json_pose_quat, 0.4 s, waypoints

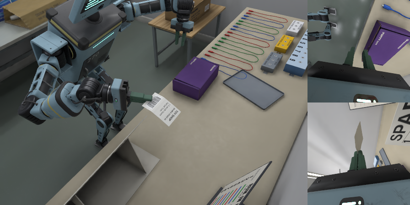R 709 -338 335, 90 42 -13, -14 -1 -99, 0. L 524 220 184, 0 -24 -97, 100 1 0, 25. Base. Camera 1071 -788 913, -42 55 -72, 84 54 -7
{"right": {"position": [0.709, -0.338, 0.335], "rotation": [0.566, -0.623, 0.420, -0.339], "gripper": 0.000}, "left": {"position": [0.524, 0.220, 0.184], "rotation": [0.084, 0.699, 0.705, -0.086], "gripper": 0.025}, "base": [0.000, 0.000, 0.000]}

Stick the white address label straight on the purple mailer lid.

{"right": {"position": [0.680, -0.183, 0.298], "rotation": [0.567, -0.622, 0.420, -0.338]}, "left": {"position": [0.592, 0.224, 0.184], "rotation": [0.084, 0.703, 0.701, -0.087]}}
